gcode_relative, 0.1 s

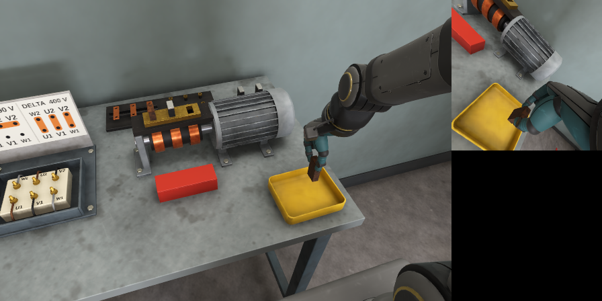R 388 -49 891, -26 2 -97, 96 -8 -26, 12, tips 13 22 104, 13 55 105, 5 38 53. Base. Camera 42 239 1356, 66 -20 -72, -30 -95 -1

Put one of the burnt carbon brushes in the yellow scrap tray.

G91 G1 X0.5 Y0.2 Z-7.6 A0.0 B0.0 C0.0 S0.0
